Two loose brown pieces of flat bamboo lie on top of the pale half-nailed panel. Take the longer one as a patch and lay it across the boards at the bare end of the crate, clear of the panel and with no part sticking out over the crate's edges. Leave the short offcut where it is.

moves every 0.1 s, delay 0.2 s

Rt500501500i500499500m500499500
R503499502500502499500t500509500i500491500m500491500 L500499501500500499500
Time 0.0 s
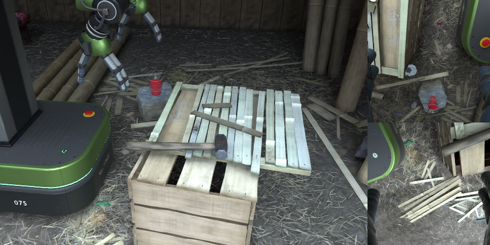C532 R442615485505600502594496465126t500425646i512574647m488574647e377525489 L460609566506600492401507512126t500575645i512426647m488426647e397524595

R509497506501506499500t500512500i500488500m500488500 L502497503500500497500
R518495512501511497500t500511499i500489499m500489499 L505495505500500495500
R526493518502516496500t500510499i500490499m500490499 L508493507499500494500
R531491522502519495500t500511500i500489500m500489500 L511492509499500492500
R535490524503522495500t500512500i500488500m500488500 L512491510499500491500
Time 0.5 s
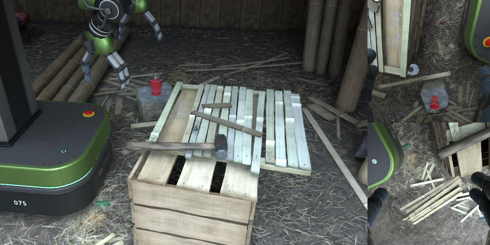C532 R445614487507600502591495459105t500438646i512560647m488560647e378525488 L460608567509599492401510512126t500575645i512426647m488426647e395525595

R535490524503523495500t500512500i500488500m500488500 L511491510499500490500
R536490525503523494500t500512500i500488500m500488500 L511490510499500490500
R536490525503523494500t500512500i500488500m500488500 L511490510499500490500
R537490526503523494500t500512500i500488500m500488500 L511490510500500490500
R537489525503523494500t500512500i500488500m500488500 L511490510500500490500
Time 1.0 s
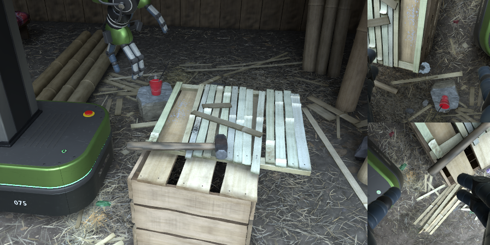C532 R460610497514599502574490433069t500456645i512542647m488542647e383525488 L466604571521597490403522512126t500575645i512426647m488426647e391525597

R537489525503523494500t500512500i500488500m500488500 L512491510500500490500
R537490525503524494500t500512500i500488500m500488500 L511491510499500491500
R537490526503524494500t500505499i500496499m500496499 L512490510499500490500
R537489526503523494500t500515495i500489497m500489497 L511490511499500490500
R537489526503523494500t500503499i500498499m500498499 L511490510499500490500
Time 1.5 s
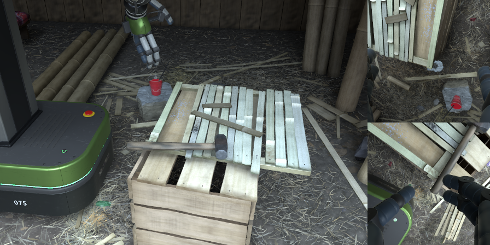C532 R475606507522598499547488413033t500475646i512525647m488525647e388524489 L471600575534594489407535512126t500575645i512426647m488426647e387525598

R537489526503523494500t500511497i500491498m500491498 L511490510499500490500
R537490526503523494500t500495503i500503502m500503502 L512490510499500490500
R537489526503523493500t500504499i500496500m500496500 L512491510500500490500
R536490525503523493500t500494503i500503502m500503502 L511491510500500490500
R537489526503523493500i500502501m500502501 L511490510500500490500
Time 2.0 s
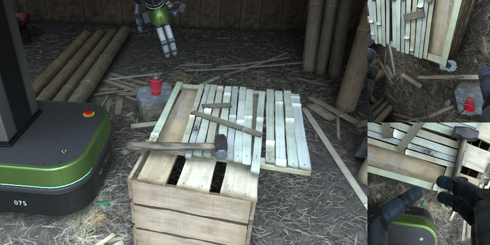C532 R491602517528596494516489402020t500482644i512519646m488519646e395523492 L476596580546588488413547511126t500575645i512426647m488426647e382525599

R537490526503523494500t500495502 L511490510499500490500
R537489526503523494500t500498500 L511490510499500491500
R537489526502523494500 L511491510499500491500
R537489526502523494500 L511491509499500491500
R537489526502523494500 L510492509499500491500
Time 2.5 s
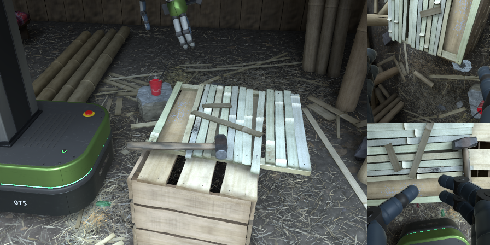C532 R506598528533594487482492402026t500478646i512521647m488521647e404520496 L481593584557581487420559511126t500575645i512426647m488426647e379525600

R536489525503522494500 L509493507500499492500
R534490523503521494500 L507494506500499494500
R529491520502518495500 L505495504500500495500
R523492516502515496500 L504496504500500496500
R515494511501510497500
